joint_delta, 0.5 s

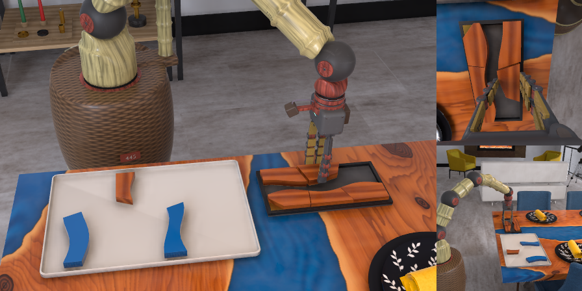R joints -29 33 21 65 0 61 -47, 654 351 828, 0 0 -100, -97 23 0, 52. Torso joints 60. Base. Camera 1505 -245 1678, -73 30 -62, 37 93 1

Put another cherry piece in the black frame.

R499496506508499490502488 B500500500
